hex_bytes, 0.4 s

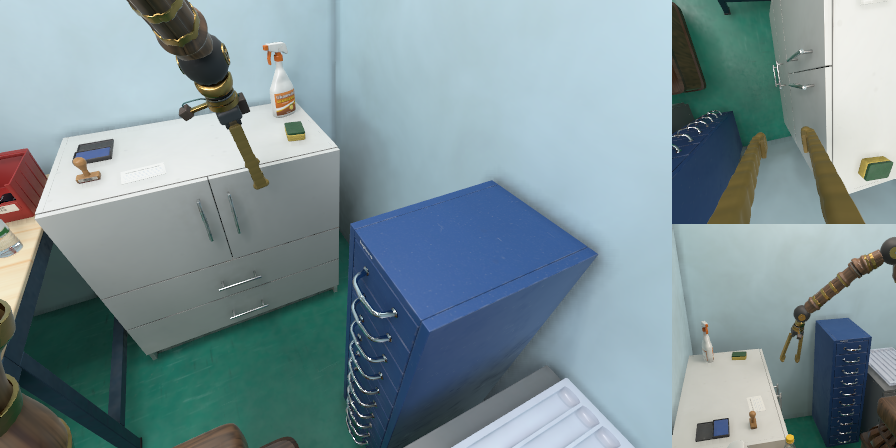R -223 490 768, 12 96 24, -41 -17 90, 70. Camera 811, 0 67 75, 100 0 0

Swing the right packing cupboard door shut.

done
